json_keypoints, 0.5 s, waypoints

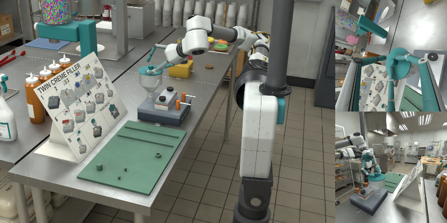R 462 -469 220, 71 -46 -54, -46 28 -84, 34, tips 0 -24 200, 21 12 199, -21 12 199. Base. Camera 101 1039 808, 16 -87 -46, -98 -20 2
{"arm": {"points": [376.7, -414.4, 284.4, 474.1, -476.9, 242.7, 449.1, -461.6, 196.8], "thumb": [0.0, -23.6, 199.8], "index": [20.5, 11.6, 199.3], "middle": [-20.6, 11.9, 199.4]}, "base": [0.0, 0.0, 0.000]}

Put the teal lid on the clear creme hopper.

{"arm": {"points": [320.5, -378.6, 360.0, 423.9, -444.7, 329.1, 387.1, -422.2, 261.7], "thumb": [0.0, -36.2, 199.8], "index": [31.8, 17.9, 199.3], "middle": [-31.9, 18.0, 199.4]}, "base": [0.0, -0.1, 0.000]}
